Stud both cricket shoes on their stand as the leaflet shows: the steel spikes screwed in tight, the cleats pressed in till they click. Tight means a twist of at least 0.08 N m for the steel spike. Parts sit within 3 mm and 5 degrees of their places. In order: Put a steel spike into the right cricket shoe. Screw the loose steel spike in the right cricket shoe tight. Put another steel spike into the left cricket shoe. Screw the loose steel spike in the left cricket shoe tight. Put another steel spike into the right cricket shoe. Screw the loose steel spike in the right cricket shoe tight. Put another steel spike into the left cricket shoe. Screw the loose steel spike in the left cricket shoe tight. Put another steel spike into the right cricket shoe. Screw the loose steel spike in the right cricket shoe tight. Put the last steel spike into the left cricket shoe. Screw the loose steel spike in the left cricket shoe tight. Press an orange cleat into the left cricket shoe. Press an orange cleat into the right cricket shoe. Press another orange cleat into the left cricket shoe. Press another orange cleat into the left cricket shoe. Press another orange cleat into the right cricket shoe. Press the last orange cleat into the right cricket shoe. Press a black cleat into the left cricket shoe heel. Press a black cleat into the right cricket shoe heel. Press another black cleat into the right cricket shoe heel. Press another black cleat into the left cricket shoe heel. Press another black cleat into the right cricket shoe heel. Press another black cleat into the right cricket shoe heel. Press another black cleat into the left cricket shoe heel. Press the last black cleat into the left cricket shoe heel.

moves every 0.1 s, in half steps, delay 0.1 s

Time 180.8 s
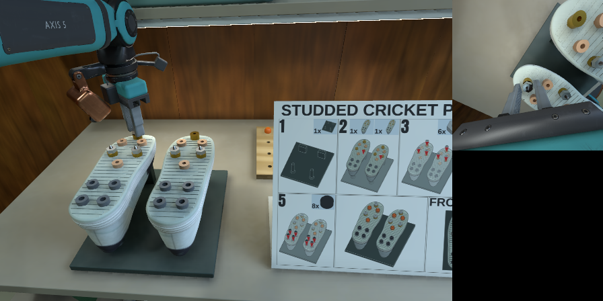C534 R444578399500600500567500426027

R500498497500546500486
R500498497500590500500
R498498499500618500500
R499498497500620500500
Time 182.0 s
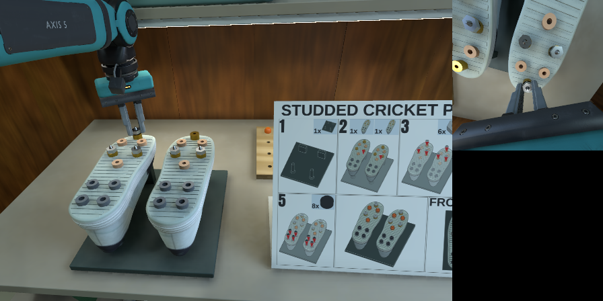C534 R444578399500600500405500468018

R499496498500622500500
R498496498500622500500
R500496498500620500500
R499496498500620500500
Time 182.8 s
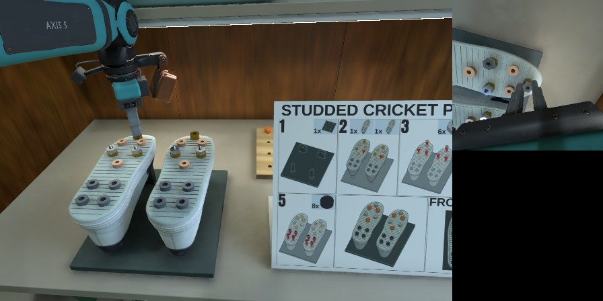C534 R444578399500600500472500596018

R498496498500620500500
R498496498500620500500
R498496498500620500500
R499496498500622500500
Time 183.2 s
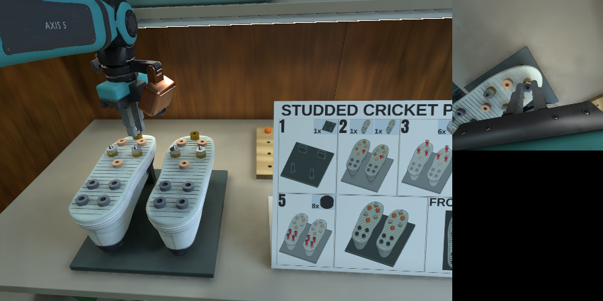C534 R444578399500600500549500587018

R499496498500622500500
R499496499500614500500
R498496499500576500500
hold
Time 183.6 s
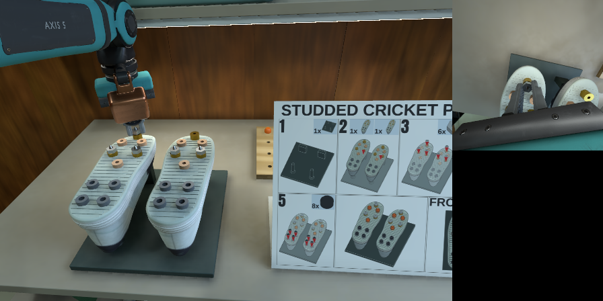C534 R444578399500600500596500528018

hold
R498496500500500500500
hold
hold
R498498498
hold
hold
R498498498500500500500
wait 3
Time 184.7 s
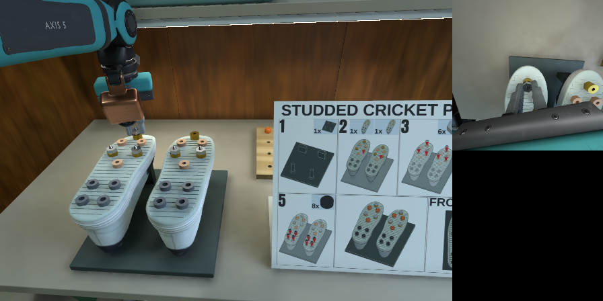C534 R444578399500600500598500520018

hold
R498496498500456500510
R498496500500414500509
R498496499500386500500
R501498498500380500500
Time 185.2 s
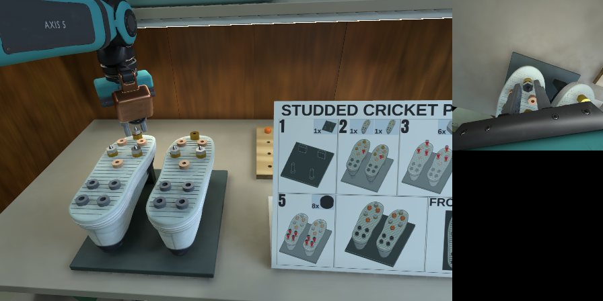C534 R444577399500600500585500553027

R500498497500378500500
R500498497500380500500
R499498498500380500500
R499498498500380500500
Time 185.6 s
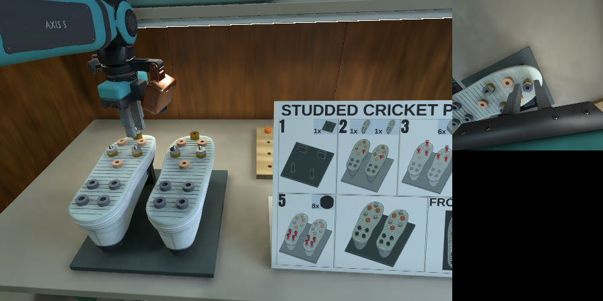C534 R444577399500600500521500598027

R500498498502378500500
R500498498502378500500
R499496498502378501500
R499496497500380500500
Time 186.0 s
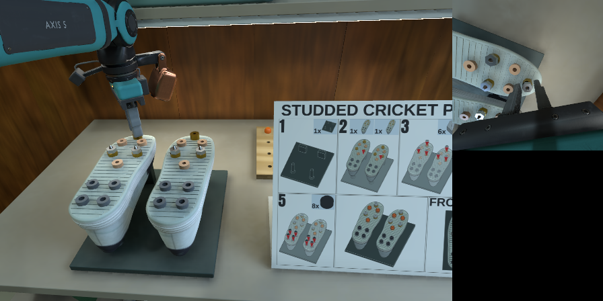C534 R444578399500600500444500583027

R500498497500380500500
R500498497500380500500
R499498498500378500500
R499498498500378500500
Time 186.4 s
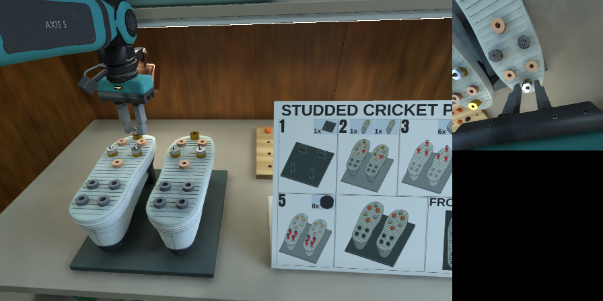C534 R444577399500600500401500517027

R500498498500380500500
R500498498500380500500
R501498498502380501500
R499498497502378501500
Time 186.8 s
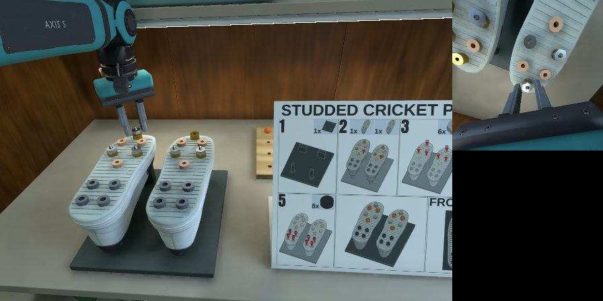C534 R444577399501600500420500441027

R500498497500378500500
R499498498500380500500
R500498500498380501500
R500496498500380500500
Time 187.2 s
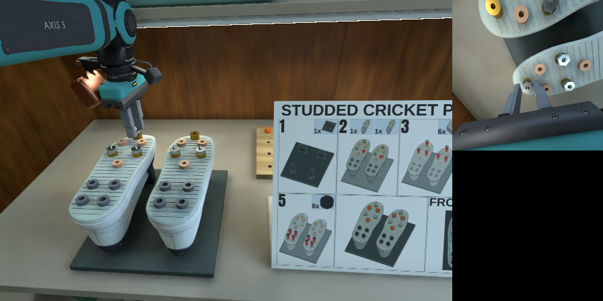C534 R444578399500600500487500401027

R500498498500378500500
R500498498500384500500
R501498498500420500500
R499498497500462500500
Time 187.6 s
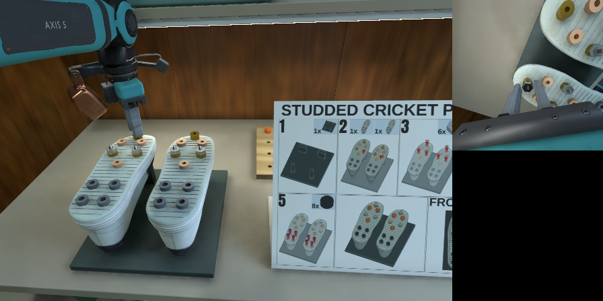C534 R444578399500600500560500420027

hold
R499498499
hold
hold
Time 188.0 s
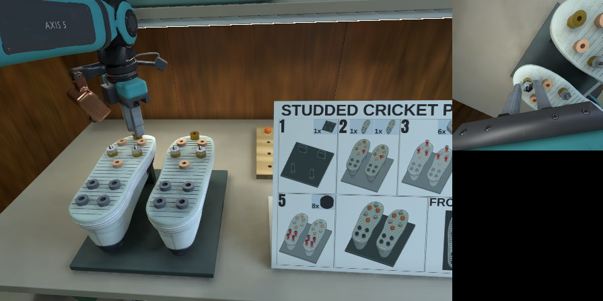C534 R444578399500600500567500426027

R500498497500544500486
R500498497500590500500
R498498499500618500500
R499498497500622500500
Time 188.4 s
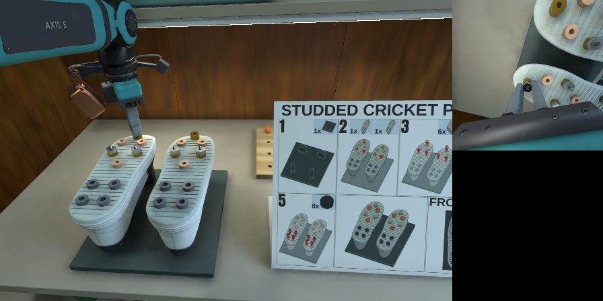C534 R444578399500600500536500407018

R499498498500622500493
R500498498500622500504
R500496498500620500500
R499496498500620500500
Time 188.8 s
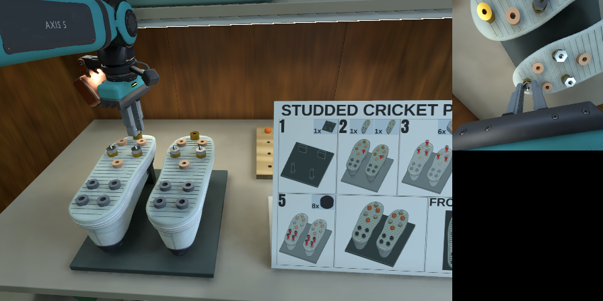C534 R444578399500600500457500410018

R499496498500620500500
R499496499500622500500
R500496497500622500500
R499496497500622500500
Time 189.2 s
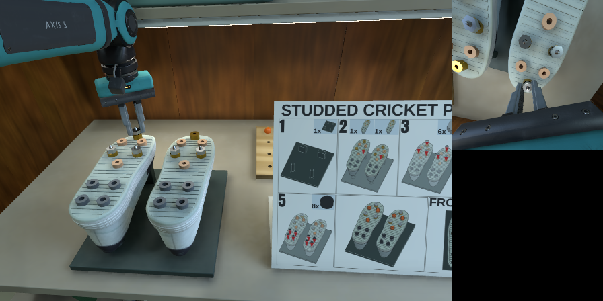C534 R444578399500600500405500468018

R498496498500620500500
R498496498500620500500
R500496498500620500500
R499496498500622500500
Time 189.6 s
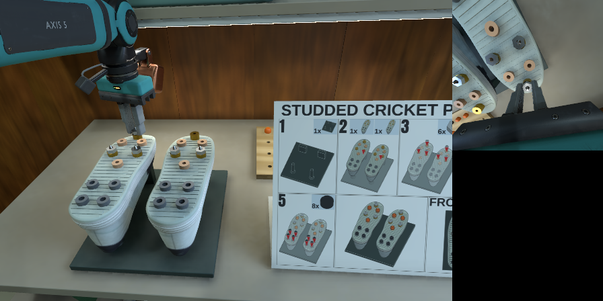C534 R444578399500600500411500546018

R499496498500622500500
R499496499500620500500
R498496499500620500500
R499496497500620500500
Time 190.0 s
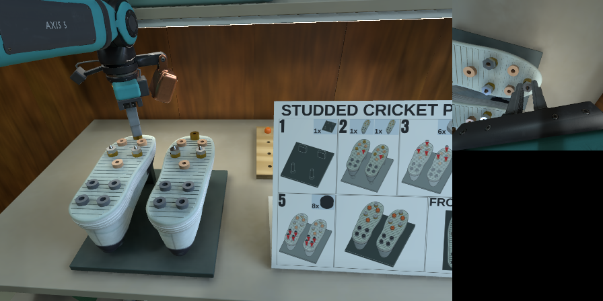C534 R444578399500600500471500596018

R498496498500622500500
R498496498500622500500
R498496498500622500500
R499496498500620500500
